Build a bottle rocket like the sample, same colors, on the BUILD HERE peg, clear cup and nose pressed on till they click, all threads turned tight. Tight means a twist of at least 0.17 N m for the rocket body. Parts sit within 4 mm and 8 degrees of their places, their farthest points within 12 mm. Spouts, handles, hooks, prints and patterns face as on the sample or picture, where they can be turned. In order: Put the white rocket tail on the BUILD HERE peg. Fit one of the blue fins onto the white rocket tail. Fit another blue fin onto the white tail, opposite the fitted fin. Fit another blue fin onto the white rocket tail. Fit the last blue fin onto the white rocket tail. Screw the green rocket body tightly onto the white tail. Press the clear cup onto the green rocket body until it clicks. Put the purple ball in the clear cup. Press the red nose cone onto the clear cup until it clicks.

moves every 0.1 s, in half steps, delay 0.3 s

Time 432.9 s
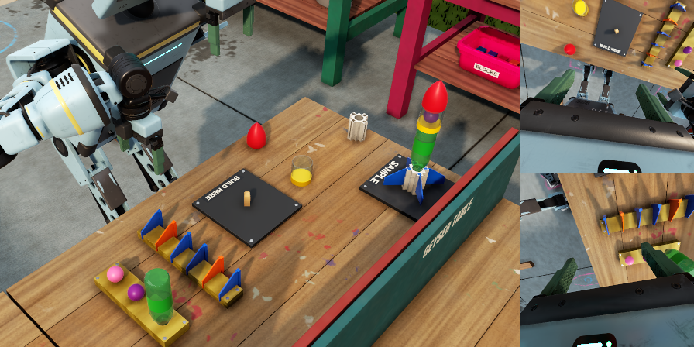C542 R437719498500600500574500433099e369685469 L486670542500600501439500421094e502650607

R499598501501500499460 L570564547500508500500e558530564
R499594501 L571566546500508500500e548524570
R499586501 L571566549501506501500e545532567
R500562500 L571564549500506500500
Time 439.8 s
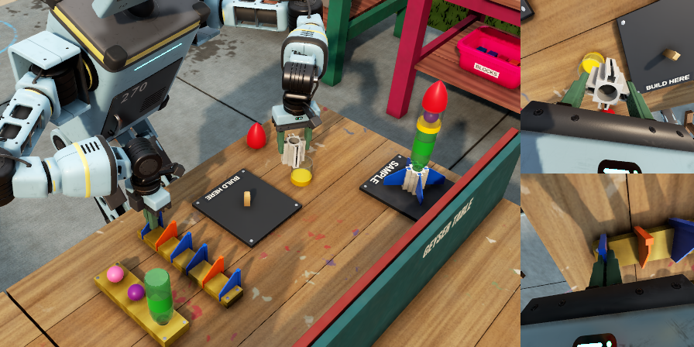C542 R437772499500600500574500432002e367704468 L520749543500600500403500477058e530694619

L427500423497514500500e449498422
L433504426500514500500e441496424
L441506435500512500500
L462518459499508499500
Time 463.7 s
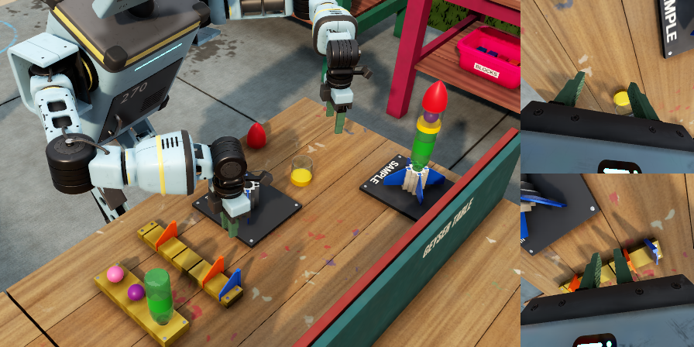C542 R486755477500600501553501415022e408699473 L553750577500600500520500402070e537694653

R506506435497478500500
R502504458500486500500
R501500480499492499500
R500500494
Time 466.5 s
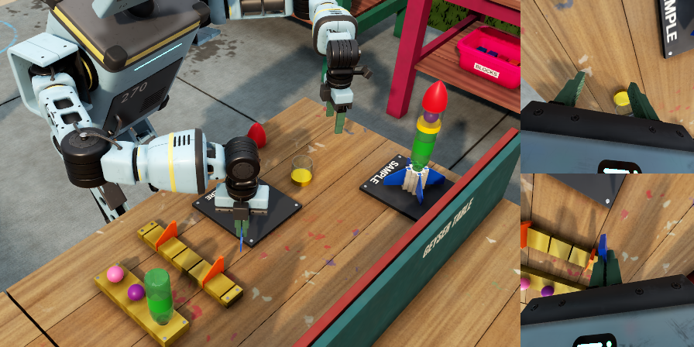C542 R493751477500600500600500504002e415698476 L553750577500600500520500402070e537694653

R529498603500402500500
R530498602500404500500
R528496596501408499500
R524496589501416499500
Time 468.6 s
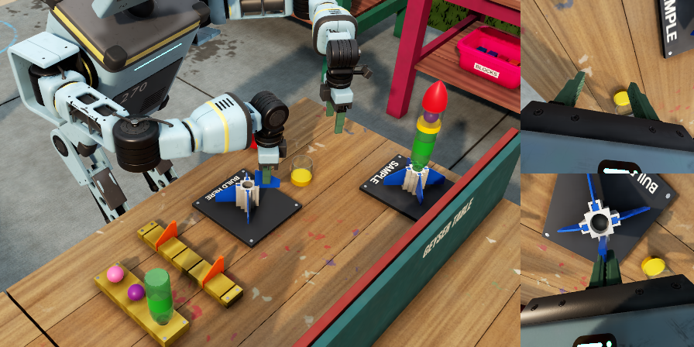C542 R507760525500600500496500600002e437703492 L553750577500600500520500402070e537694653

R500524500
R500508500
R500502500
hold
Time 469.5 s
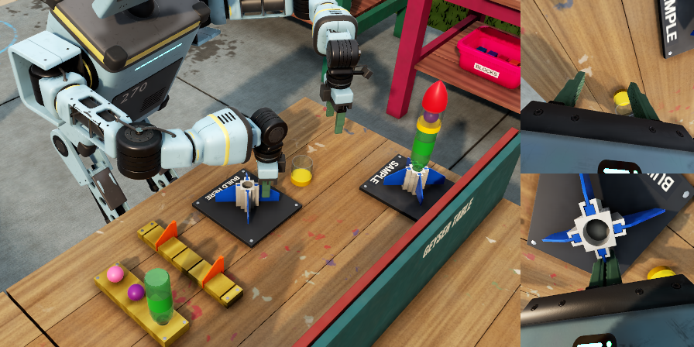C542 R507768525500600500496500600002e437706492 L553750577500600500520500402070e537694653

R500490500
R500474497
R500450497
R499424496
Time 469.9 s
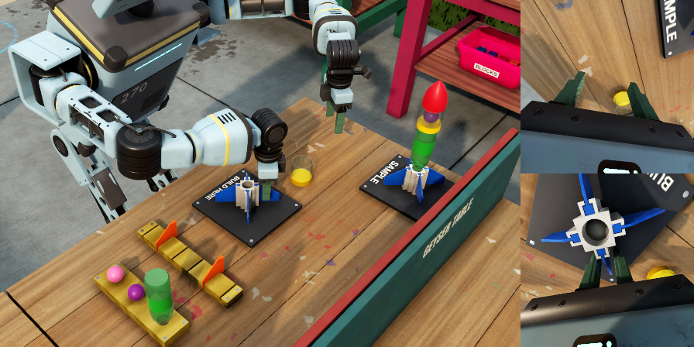C542 R507769525500600500496500600022e437706492 L553750577500600500520500402070e537694653

R488414481500506500500
R472420458500516500500
R458442433500524500540
R449466417501528501540
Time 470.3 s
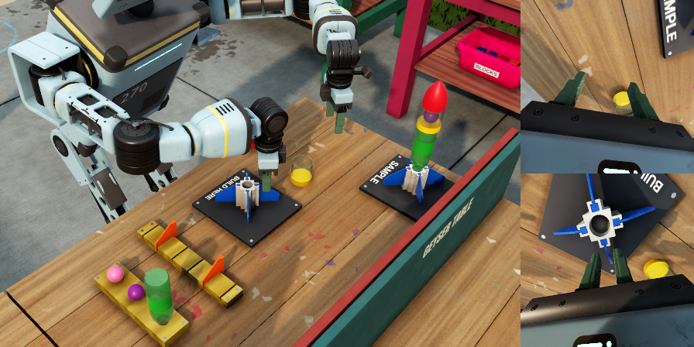C542 R507755524501600500497500600022e435698490 L553750577500600500520500402070e537694653

R445480410501532501540
R445484407499532501500
R444484408499532501500e431488463
R445484410500532500500
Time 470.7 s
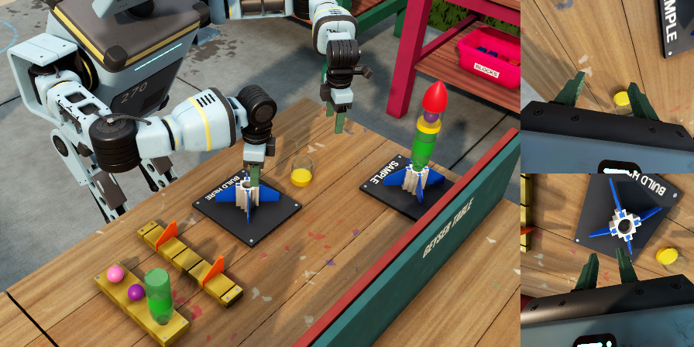C542 R498745511500600500513500599038e426695483 L553750577500600500520500402070e537694653

R445484410500532500500
R444484408500532500500
R444484408500532500500
R444484408499532501500
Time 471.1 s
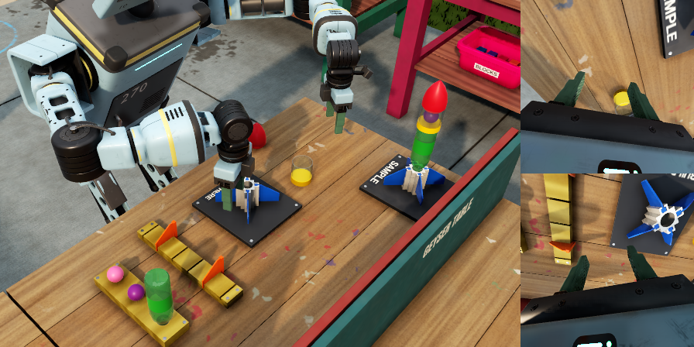C542 R486741491500600500537500593063e410693474 L553750577500600500520500402070e537694653

R445484410499532501500
R445486410500532500500e454494491
R446486408500532500500e459490494
R445484407500532500500
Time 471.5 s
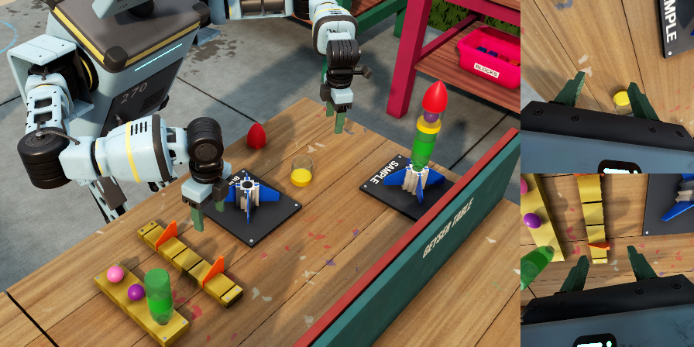C542 R473737470501600500559500581063e396693470 L553750577500600500520500402070e537694653

R446484411500530500500
R449486417499528501500
R458488430499524501500
R470490449500518500500
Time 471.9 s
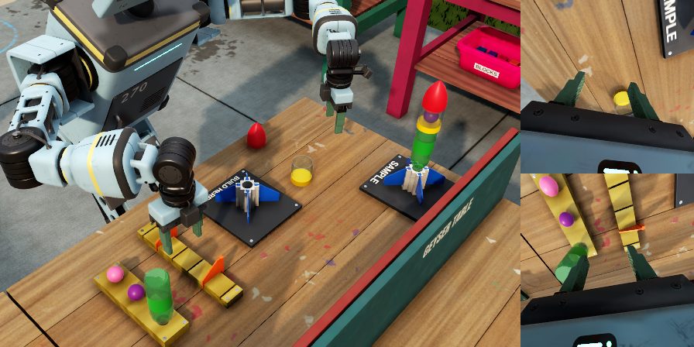C542 R461734450501600500577499564063e387692468 L553750577500600500520500402070e537694653

R482494471500510500500
hold
hold
hold
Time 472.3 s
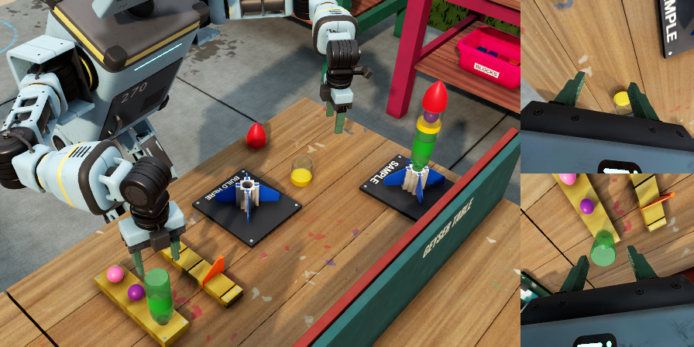C542 R451731433500600501588499548063e383691468 L553750577500600500520500402070e537694653

R501500499
R501502499
R503516497
R504534496
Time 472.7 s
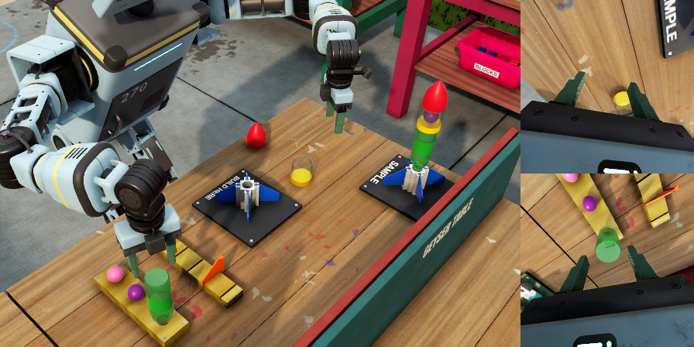C542 R450731433500600500588500548063e383691468 L553750577500600500520500402070e537694653

R503550494
R502558496
R500554500
R500540500
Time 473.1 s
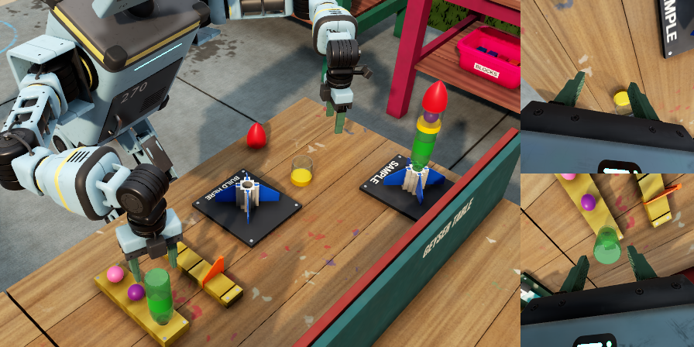C542 R451735432500600500588500548063e384693468 L553750577500600500520500402070e537694653

R500522500
hold
hold
hold
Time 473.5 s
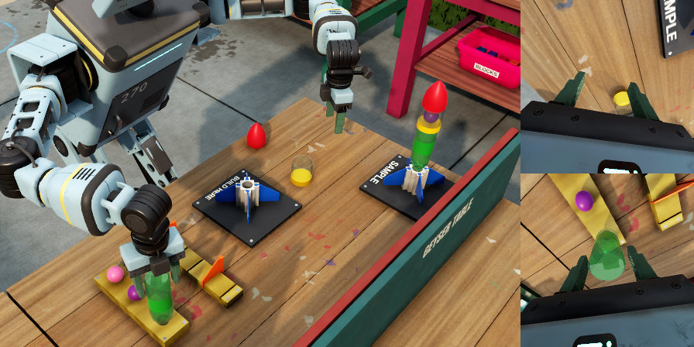C542 R451746432500600500588500548063e383697467 L553750577500600500520500402070e537694653

R500500500500500500497
hold
R500500500500500500496
R500500500500500500497
hold
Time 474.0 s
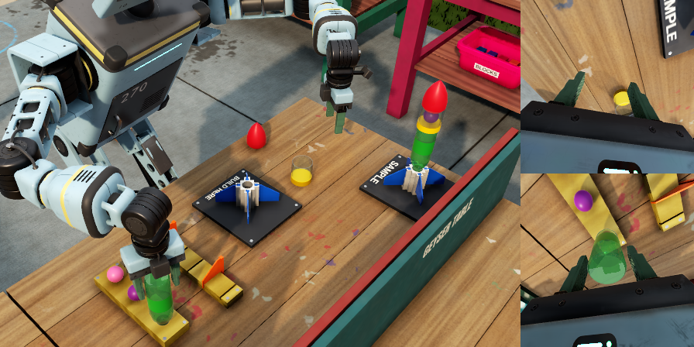C542 R451747432500600500588500548060e383698467 L553750577500600500520500402070e537694653

R500500500500500500497
hold
R500500500500500500497
hold
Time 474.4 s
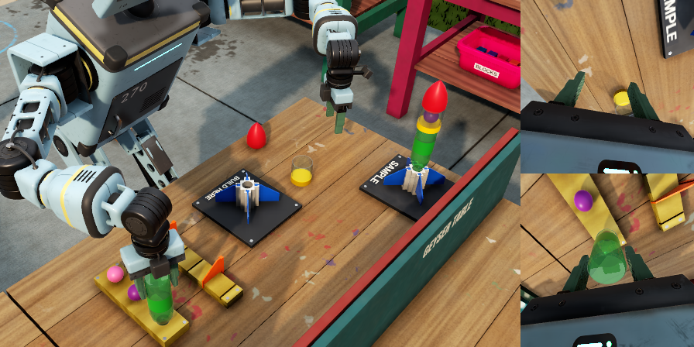C542 R451747432500600500588500548054e383698467 L553750577500600500520500402070e537694653

R500500500500500500497
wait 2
R500490500
R500472500
R503448503e503472503
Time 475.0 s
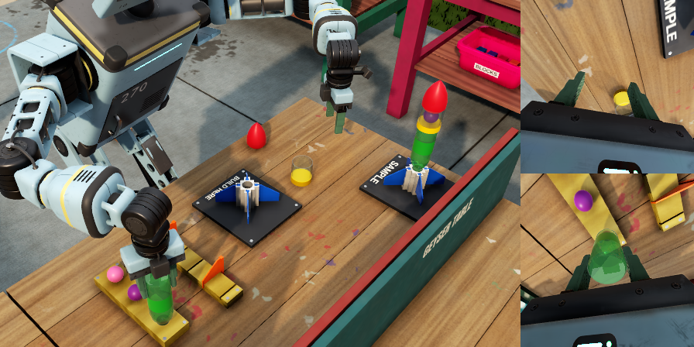C542 R451747432500600500588500548050e383698467 L553750577500600500520500402070e537694653

R505422509500498500500
R514418530500490500500
R528438561500476500500
R540464585499468501500
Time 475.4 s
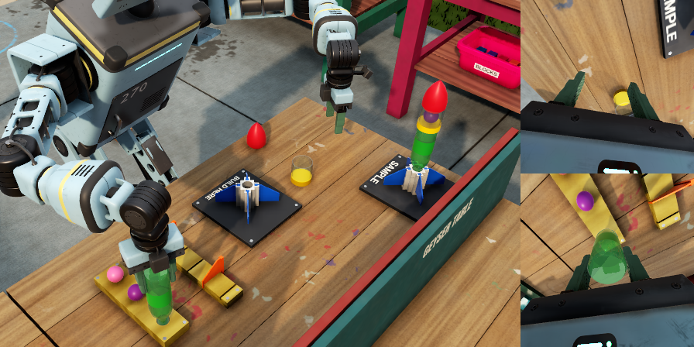C542 R451741432500600500588500548050e383695468 L553750577500600500520500402070e537694653

R545486597500464500500
R548496600501462501500
R548500600501462501500
R548500600500462500500e536492507
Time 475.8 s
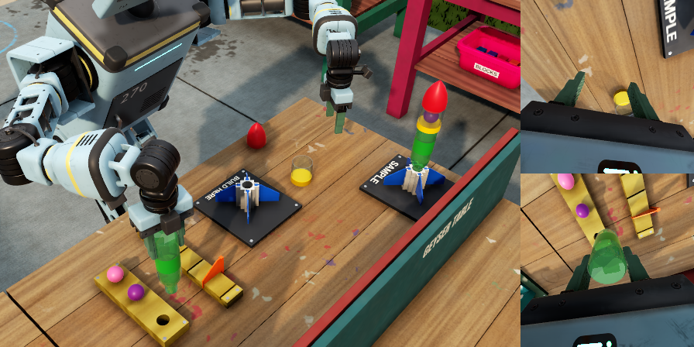C542 R457727444500600500579500561050e386689468 L553750577500600500520500402070e537694653

R546500601501462499500e538490509
R546498601501462499500e546490512
R548498600500464500500
R548498600500462500500
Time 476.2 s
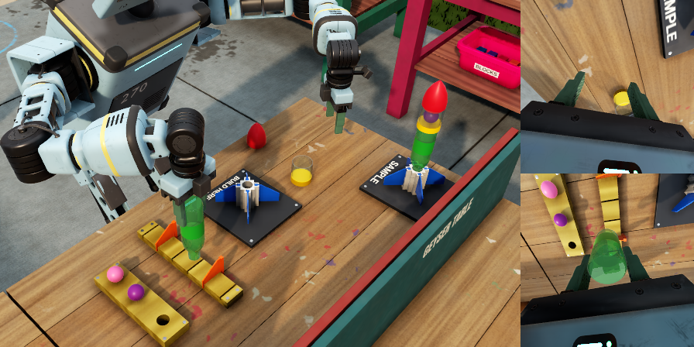C542 R468726466500600499558501581050e392688469 L553750577500600500520500402070e537694653

R548498600501462499500
R548500600503464500500
R548498600501462501500e569490535
R545498597500464500500e568488539
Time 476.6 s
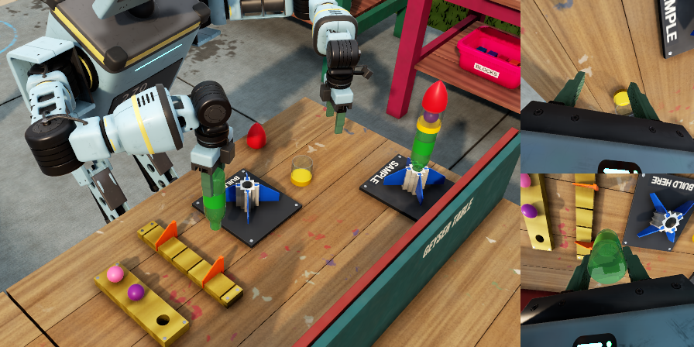C542 R478726489500600499532501595050e404687473 L553750577500600500520500402070e537694653

R544500593500466500500e563494540
R537500577500470500500e556498538
R528496555501478499500e537494529
R515502532501488499500
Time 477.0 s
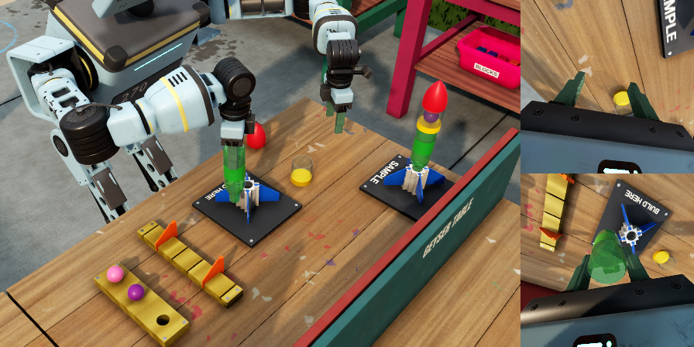C542 R489726511500600500504500600050e419685480 L553750577500600500520500402070e537694653

hold
hold
hold
R500500500
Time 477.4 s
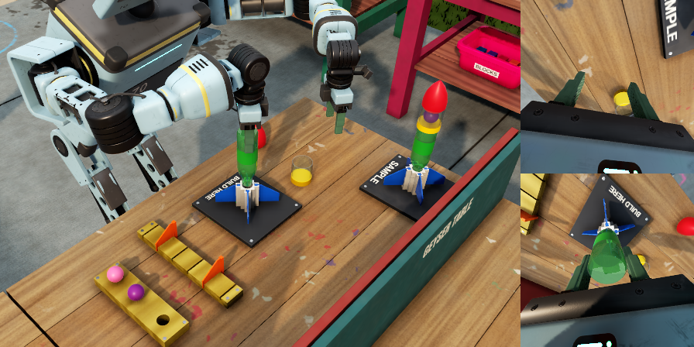C542 R495726524500600500487500599050e429684487 L553751577500600500520500402070e537694653

R500502500
R499508501
R499510501
R500510500
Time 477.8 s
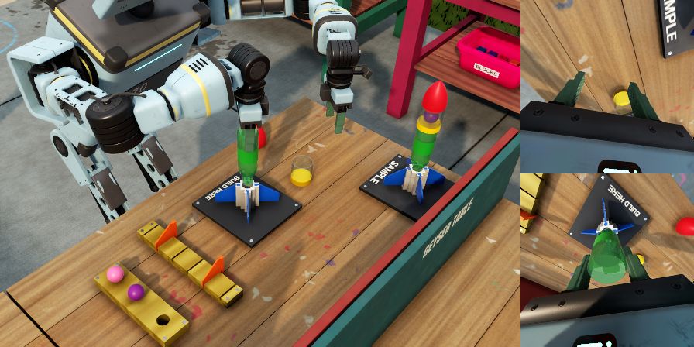C542 R495726524500600500487500599050e429684487 L553750577500600500520500402070e537694653

R500510500
R500512500
R500514500
R500516500
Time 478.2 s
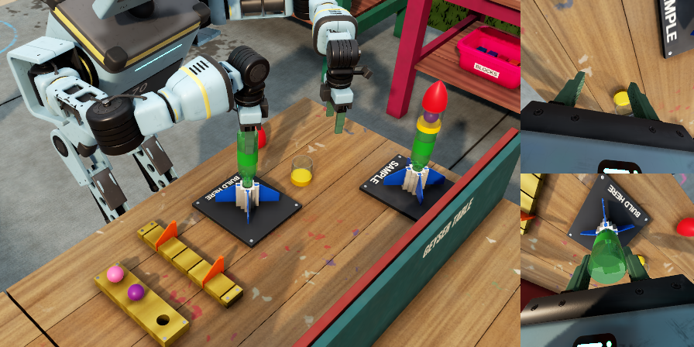C542 R495728525500600500487500599050e429685487 L553750577500600500520500402070e537694653

R500514500
hold
hold
R500504500500524500500
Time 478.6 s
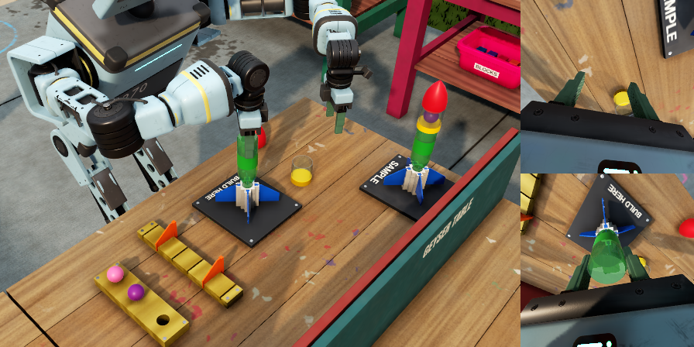C542 R495731525500600500487500599050e429687486 L553750577500600500520500402070e537694653

R500504500500550500500
R500504500500578500500
R500504500500602500500
R500504500499610501500e496486501
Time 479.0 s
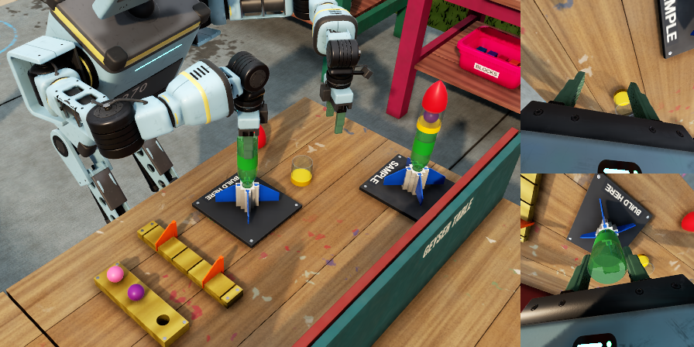C542 R495731525500600500500500600050e429687486 L553750577500600500520500402070e537694653

R500504500499612501500
R500504500500614500500
R499504499500614500500
R500504500500612500500e496486501
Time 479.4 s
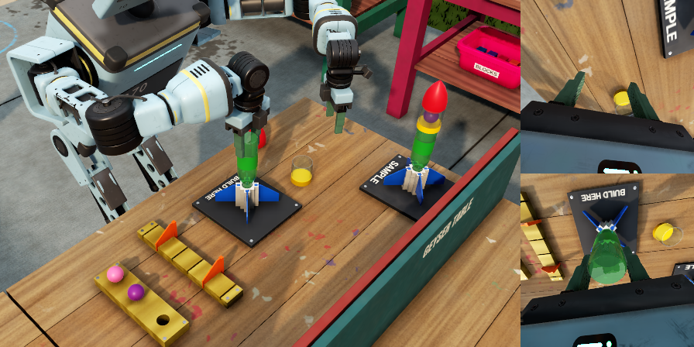C542 R495731525500600500575500566050e428684486 L553750577500600500520500402070e537694653

R500504500500612503500
R499504501500612503500
R499504501499612501500e498484504
R499504501501612501500
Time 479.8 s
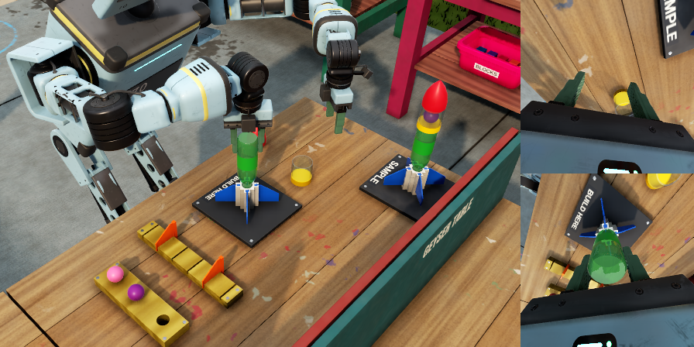C542 R495731524501600500599499486050e427682487 L553750577500600500520500402070e537694653

R499504501501612501500
R499504501501612501500e497478506
R499504501501612501500
R500504503501612501500
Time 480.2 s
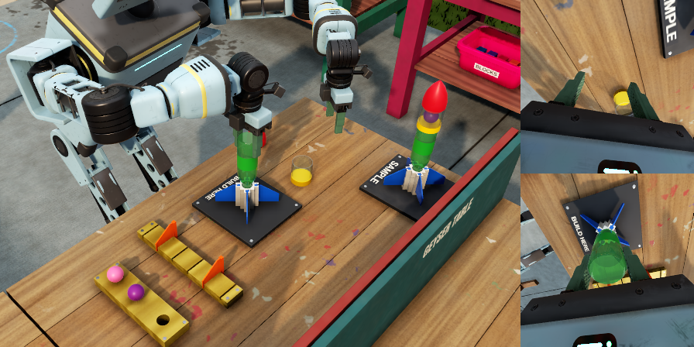C542 R495731524501600500563499423050e427679487 L553750577500600500520500402070e537694653

R498504504501610501500
R498504504501610501500
R500504503501612501500e498478510
R500504503501612501500
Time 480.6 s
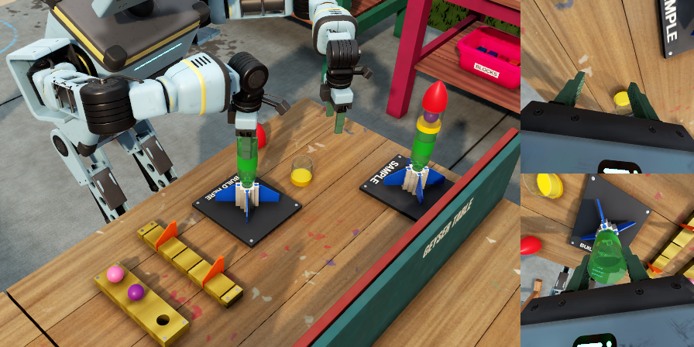C542 R495731524501600499484499401050e426675488 L553750577500600500520500402070e537694653

R500504503501612501500
R500506503503610500500
R500506503501610501500
R500506503501612501500
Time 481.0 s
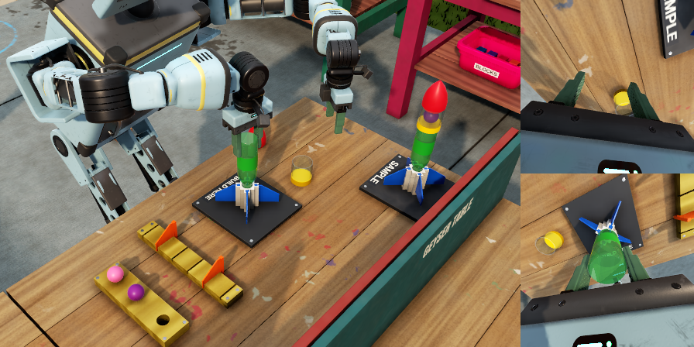C542 R495731524500600499415500447050e426670490 L553750577500600500520500402070e537694653

R500506503500608500500e496474514
R499506501500588500500
R499506501501564501509
R500506500501534501500
